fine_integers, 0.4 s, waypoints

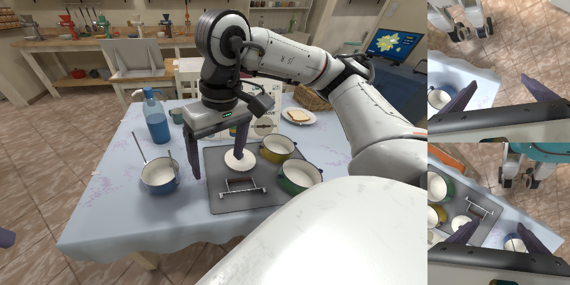R 330 -210 1012, 0 0 -100, 12 99 0, 108. L 419 251 1007, 0 0 -100, 0 100 0, 128. Base. Head -37 42. Camera 137 -50 1305, 59 -45 -67, -60 -80 0
32983,-21033,101168,-1847,-31356,28,10801,41945,25105,100728,-26,31404,-57,12800,0,0,0,-6474,7326

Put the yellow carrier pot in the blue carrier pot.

32522,-30202,98271,-5792,-30881,-55,8902,40740,34773,100820,-28,31416,-8,12800,-16,1,-1,-6458,7327
